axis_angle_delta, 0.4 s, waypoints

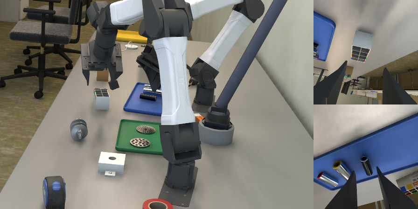R 214 -223 53, 34 -4 -94, 15 99 1, 40. L 365 -67 92, 24 -56 -79, 91 41 -1, 68. Camera -19 1354 565, 13 -93 -34, -98 -18 11

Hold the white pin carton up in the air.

right position: 0.0 0.0 0.0
left position: -0.2 -1.8 -1.9; rotation: -0.39 -0.46 -0.80 3.8; gripper: 6.8
